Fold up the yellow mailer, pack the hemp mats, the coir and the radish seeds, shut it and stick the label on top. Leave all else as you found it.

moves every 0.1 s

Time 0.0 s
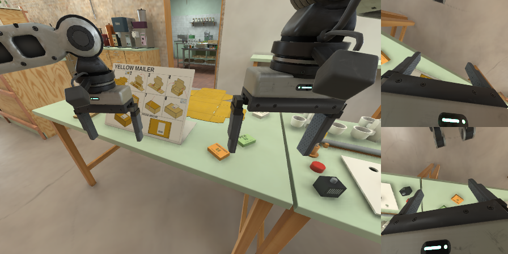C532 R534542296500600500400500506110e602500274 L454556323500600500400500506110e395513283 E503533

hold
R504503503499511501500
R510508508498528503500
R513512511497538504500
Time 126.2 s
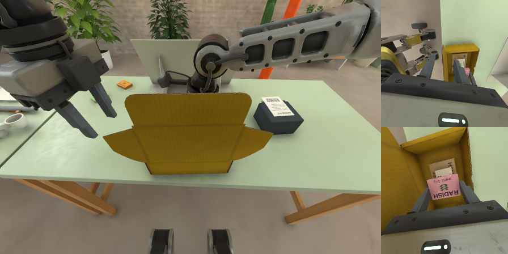C547 R500580316479598500500500600069e579509300 L459550297508600498530500595044e389493267 E500548

R500542501
R500538501
R500523500500500500512
R500509500
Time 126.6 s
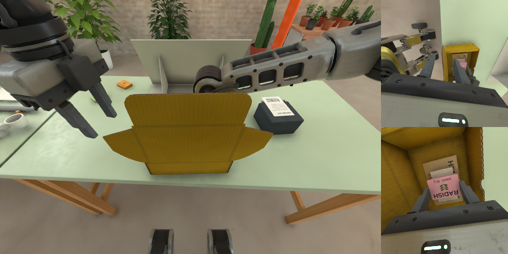C547 R500595317479598500499500600075e577517302 L459550297508600498530500595044e389493267 E500548

R500503500
hold
hold
hold
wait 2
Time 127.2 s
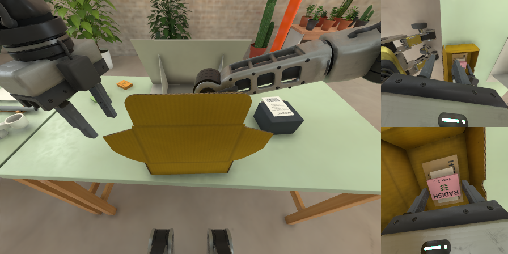C547 R500596317479598500499500600081e577517302 L459550297508600498530500595044e389493267 E500548

R500477500
R501455501500502500494e505476493
R506451504500512500500e510470489
R512457507499523500492
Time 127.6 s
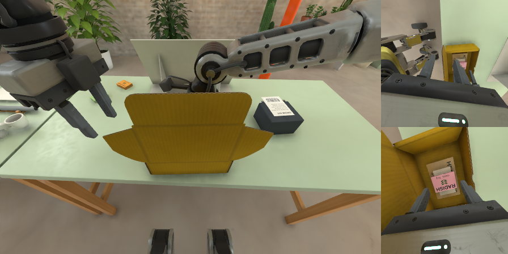C547 R501581317479598502507500600075e580509299 L459550297508600498530500595044e389493267 E500548

R517461510499533499500
R520463513499540499491
R522464513499542499500
R523465513499543499492e506473483
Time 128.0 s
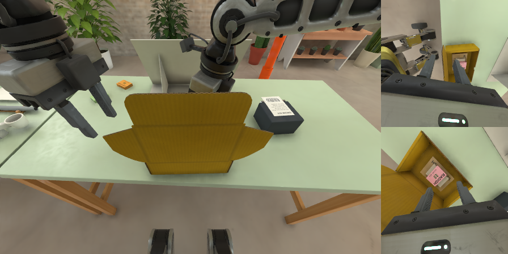C547 R509564322484598511559501580058e585498293 L459550297508600498530500595044e389493267 E500548

R523465513499543499500
R522465512499543499494
R523470506498543499500
R523478498497543500500
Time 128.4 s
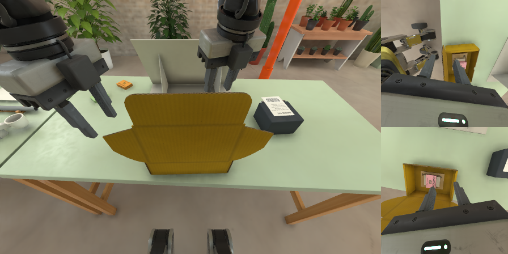C547 R519549327494599516596501527044e587488286 L459550297508600498530500595044e389493267 E500548

R522489484495543502500e508485482
R522499472493542503500e514488480
R522504467492542504500e518492480
R521505467492543504500
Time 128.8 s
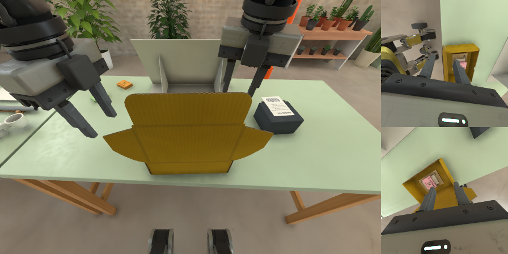C547 R529547316498600509593505463044e593483277 L459550297508600498530500595044e389493267 E500548

R521504467492542504500 L500500500
R520504468492542504500
R520504468492542504500e526507477
R518504470493539504500e527512478
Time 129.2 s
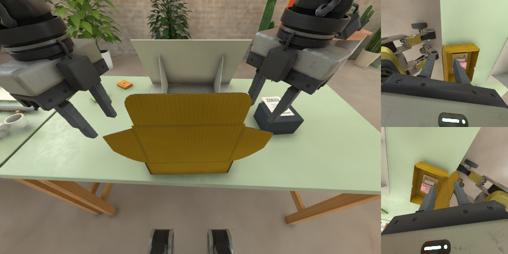C547 R538549302494600500552503414044e603483267 L459550297508600497530500595044e389493267 E500548

R512502481495525502500
hold
hold
hold
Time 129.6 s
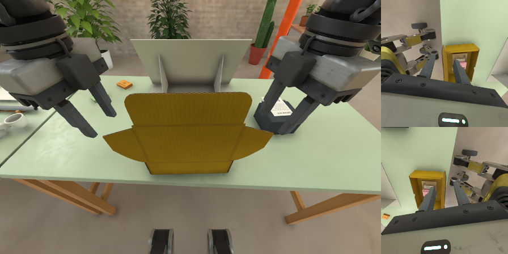C547 R541549297492600497531500405044e608485263 L459549297508600498530500595044e389493267 E500548

hold
hold
hold
R498516500 L502516501
R495532501500500500496 L505532501500500500496
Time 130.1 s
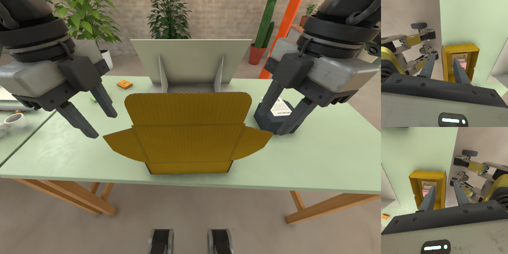C547 R541552297492600497532500405044e607486264 L459552297508600498530500595044e389493268 E500548

R493539502 L507538502
R493535503500500500460 L507534503500500500460e505505514
R496521504 L504521505e505501509
R498506507 L502507507
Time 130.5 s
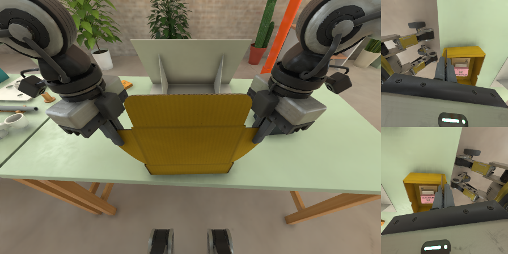C547 R538565299492600497532500405003e604488271 L462565298508600497530500595002e392496273 E500548

R500504508 L500504508500500500500
R498505508500497500500 L501505508500503500500
R496505511500483500500 L504505511500517500500
R493505514501468500500 L507505515500531500500
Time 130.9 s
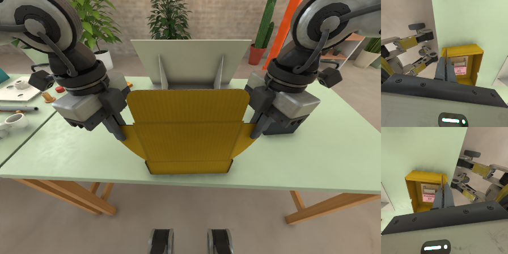C547 R537565303492600495542499409002e603489274 L462565302508600496540501592002e393496276 E500548

R490505516501461500500 L510505516501539500500
R488504515502459500500e484505519 L512504515502541500500
R486504513502459500500 L513504513502541500500
R485504512503460500500 L514504511503541500500
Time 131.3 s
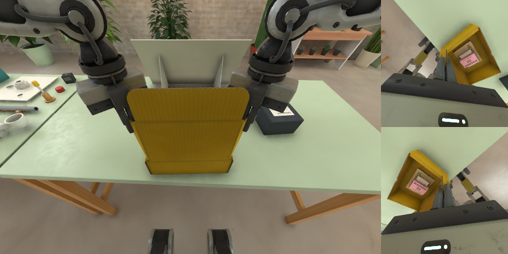C547 R533565308495599490586499449002e598493282 L467565308505599490585501553002e399499284 E500548

R484504510503461500500 L514504509503540500500e518500515
R485504509502464500500 L514504508502537500500
R487506509497471501500 L511506510497529499500
R490509512492480501500 L507508512492521498500
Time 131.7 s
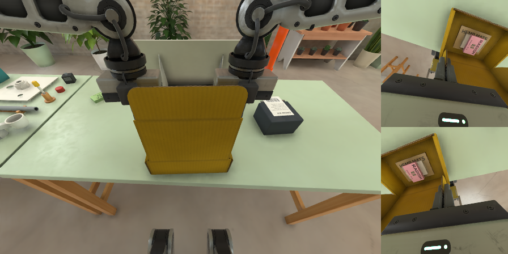C547 R527565311500599485600500500002e590496290 L473566311500599485600500503002e407501291 E500548

R494512515486489501500 L503511515486511498500
R498514516482497501500 L501514516482504499500
R500516515480501500500 L500515515480500500500
R500516513480502499500 L499516513480499500500
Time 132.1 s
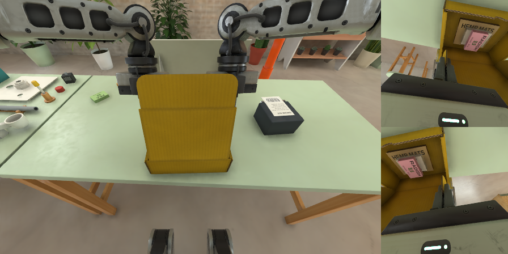C547 R526570316501590456600503508002e582506298 L474570316500590457600497494002e416509299 E500548

R500517512480501499500 L499516511480499500500
R500518510480500500500 L500517510480500500500
R500519509479500500500 L500517509479500500500
R500518507481500500500 L500516507480500500518
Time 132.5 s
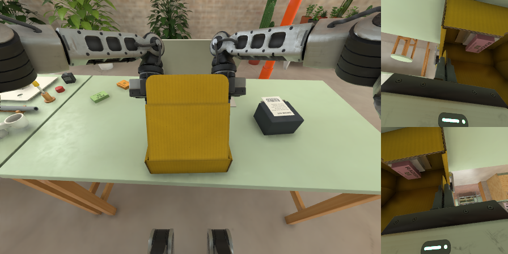C547 R526577321501571429600504506002e569521305 L474578320500571429600495496002e428523306 E500548

R500512504488500500500 L500510504488500500500
hold
hold
L500498503502500500500
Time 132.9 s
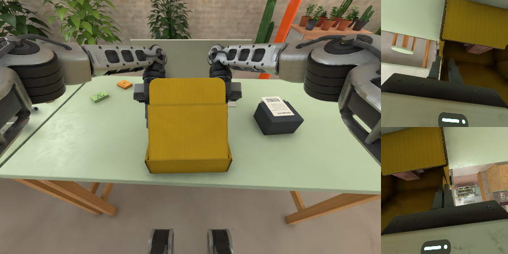C547 R526580322501562422600505506002e563527306 L474580321500563422600495496020e433528307 E500548

L499489520510499501500
L497479535517498502490
L487473527518498502500
L477471510516499501490
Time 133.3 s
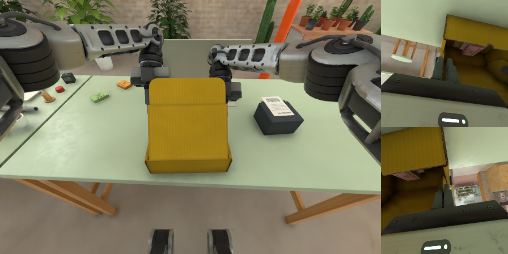C547 R526580321501562421600505506002e562527306 L471572331500577436600498498010e433520306 E500548

L477469495516499501500e457462481
L484466487518499501500
L496463482523498501500
L509464482526498501500
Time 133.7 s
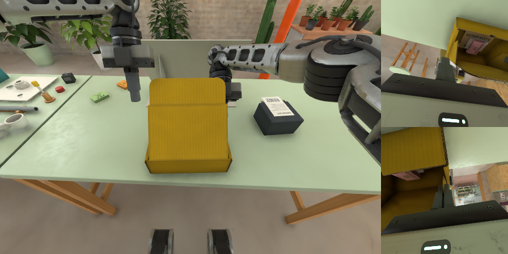C547 R526580321502562421600505506002e563527306 L465558327501592461600499500000e415504296 E500548

L524477484526499501500
L536494489525499501500
L544505492524499500500
L548510493523500500500
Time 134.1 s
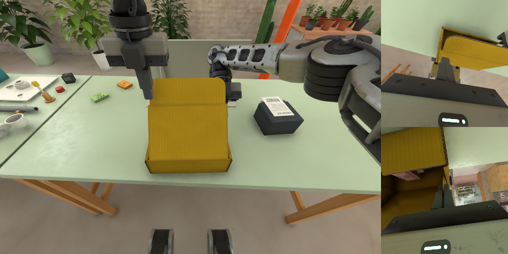C547 R526580322502562421600505506002e563527306 L479553322500600500600500501000e414493291 E500548

L548511494522500500500
L544513495520500500500e537482503
L527519497512500500500
L509523499
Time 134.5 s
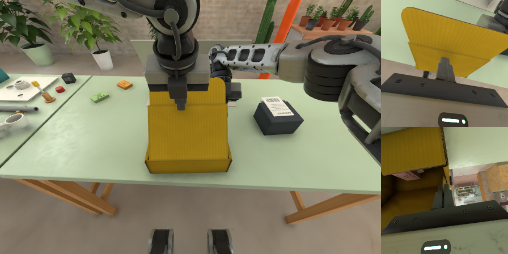C547 R526580322501562422600505506002e562527306 L496559319499596527600500501000e428487292 E500548

L500516500
L499506500
hold
hold
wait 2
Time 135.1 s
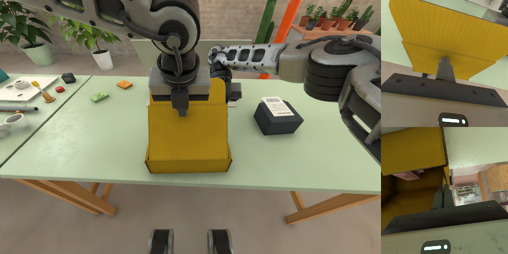C547 R526580321501562421600505506002e563527306 L496563319500596527600500501000e428489293 E500548

L500500501
hold
hold
hold
R500500500500500500500
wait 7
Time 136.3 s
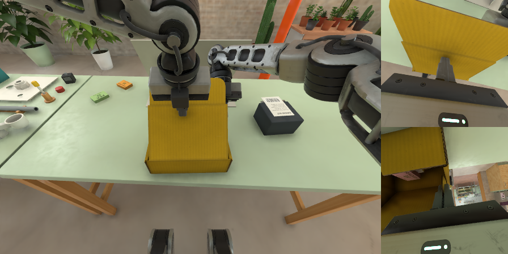C547 R526580321501562421600505506002e563527306 L496563319500596527600500501000e428489293 E500548

R500500500500500500518
hold
hold
hold
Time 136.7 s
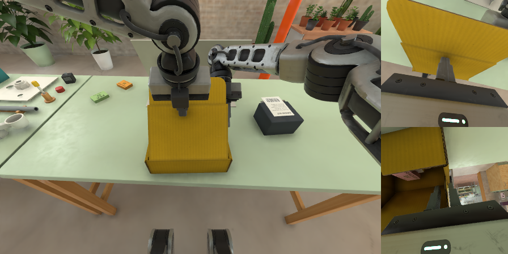C547 R526580321501562421600505505020e563527306 L496563319500596527600500501000e428489293 E500548

R500498504502500500500
R500491518510501500500
R501484531516502499500
R508482530516502499497
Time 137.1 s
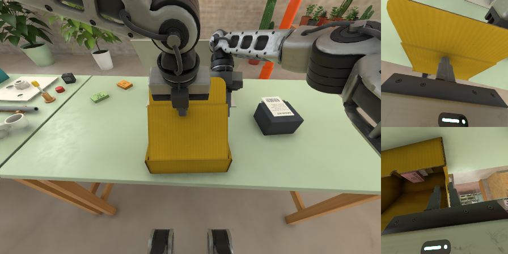C547 R526575330501574432600503504020e561523306 L496563319500596527600500501000e428489293 E500548

R518484522514502499500
R530487512513502499491
R538489504511501499483
R541490501510501499500
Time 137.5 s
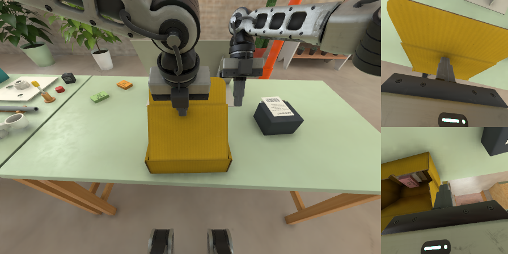C547 R540570335501585447600501502000e573514303 L496563319500596527600500501000e428489293 E500548

R537491497510499501515 L500502501499500500500
R521493483511487505500 L500506506493500500500
R504495470513476508526e538482476 L499511510487500500500
R496495462514469510500e536483473 L499516513483500499500
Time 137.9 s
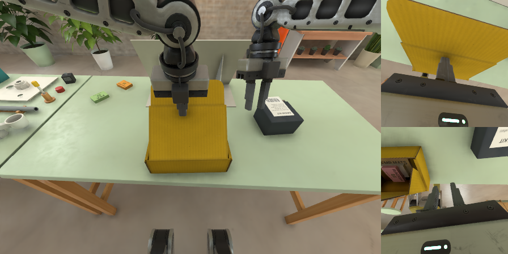C547 R547567326503593465596507527030e591507294 L496566322500599514600500501000e429492296 E500548

R495495458514465511513 L500520513480500499500
R491496460514464511500 L500524513478500500500
R485498466514464510510 L500527512478500500500
R472502479514465508500 L500529510484500500500
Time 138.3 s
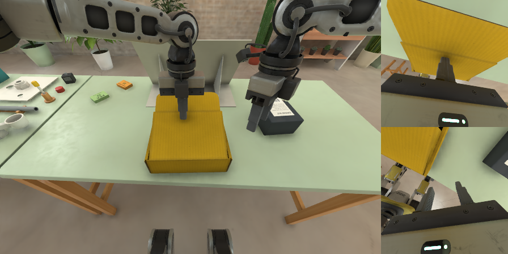C547 R542565310502599489567507574053e604504283 L496576328500598482600500501000e433506303 E500548

R459506494515466505510 L500529507
R451508503515466503500e472494520 L500521504
R449508505515466503508e468495521
R450509503516468502500e467496519 L500502500
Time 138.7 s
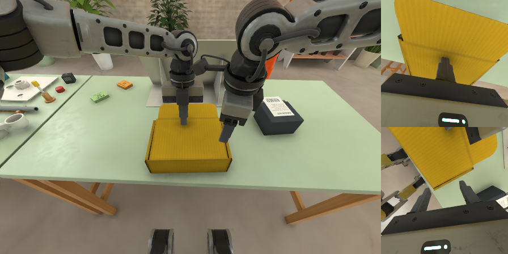C547 R521569311497599512521489597071e594502290 L496583329500598479600500501000e436512305 E500548

R450511503518472502500e465497518 L500501500
R453514501523481501500
R457518497529492500500
R469513496523499501500
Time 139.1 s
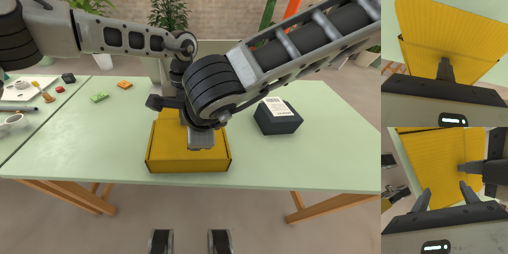C547 R501575310491589545497454589071e575499298 L496583329500598480600500501000e436512305 E500548

R486505498510501502500
R499501501502501501500
R501501501
hold
hold
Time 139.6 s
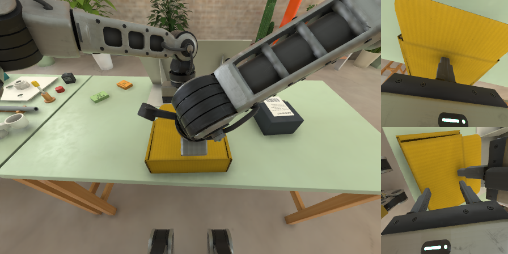C547 R500576310491586549499450587071e569499299 L496583329500598480600500501000e436512305 E500548

hold
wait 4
R501510499504500500500
R501518497507501500500
R500513497506500500500
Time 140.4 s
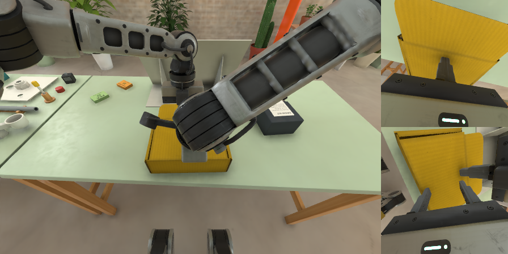C547 R500580310491584554500446584071e566501300 L496583329500598480600500501000e436512305 E500548

R500504499502500500500
L500501500
hold
L500500502
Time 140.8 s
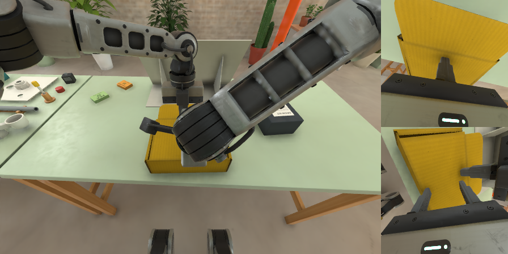C547 R500580310491583556500444583070e565501301 L496584329500598480600500501000e436512305 E500548

L501497512
L501494524500501500500
L500496533
L499503537
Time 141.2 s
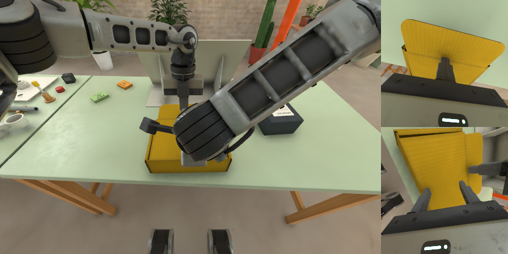C547 R500580310491583556500444583070e565501301 L496582338500598479600500500000e441514306 E500548

L500520535
L500537529500500500500
L499546518
L499545509
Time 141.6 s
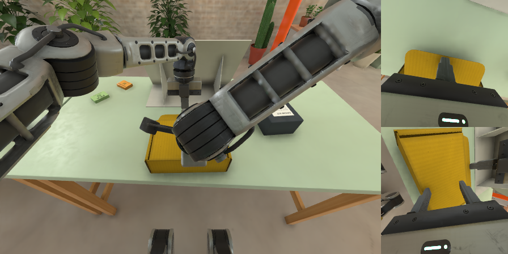C547 R500580310491582556500444583070e565501301 L496594350500598478600500500000e452526308 E500548

L499532500
L500512494
R500502500 L500493491
R500501501 L501481490
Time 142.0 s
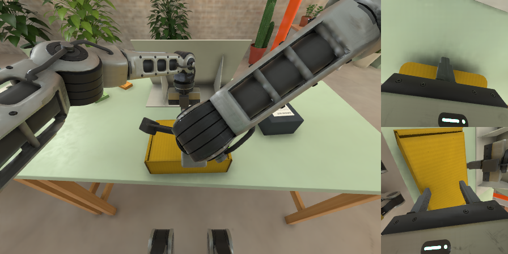C547 R500580309491583555499445584070e565501300 L496601349500598479600500501000e450529307 E500548

R500500502 L501473488
R500500502 L501469485
R500500501 L501469483
R500500501 L501473480
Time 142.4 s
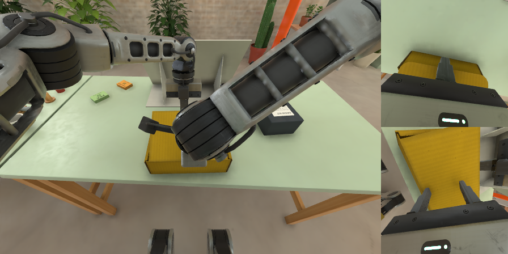C547 R500579309491583555499445584070e565501300 L496589344500598480600500501000e444520307 E500548

L501484475e485480496
R500501502 L501495474
L501499482
L501496492
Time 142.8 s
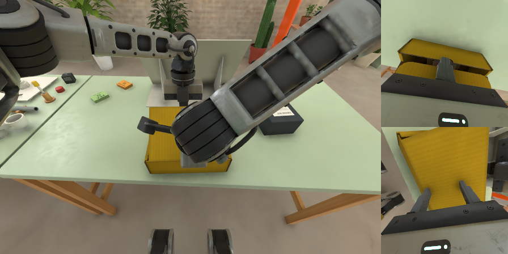C547 R500578308491582556500444583070e565500300 L496586336500598480600501501000e439515306 E500548

hold
hold
R501505503495500500500 L501498498
R501506503491500500500
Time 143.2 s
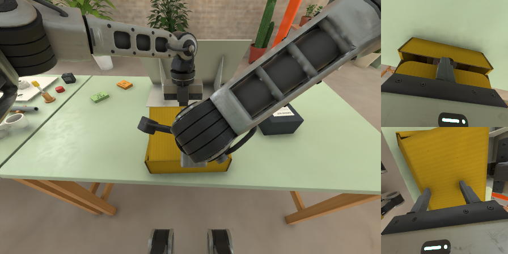C547 R500578309491583555500445583071e566501300 L496586335500598480600500501000e439515306 E500548

R501509504486500500500
R501510505483500500500e513507500
R501510505483500500500
R500510504484500500500 L500500501
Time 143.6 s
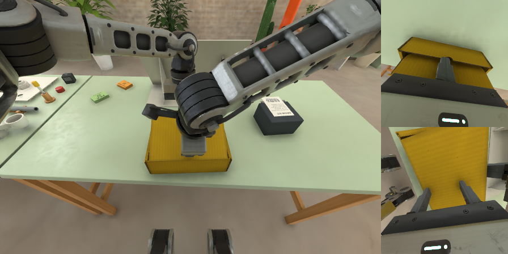C547 R500581310491593535499465593070e571503300 L496585335500598480600500501000e439514306 E500548

R500510503484500500500 L500498508
R500511503484500500500 L500494515
R500511503484500500500 L500486521
R500511502485500500500 L500478525
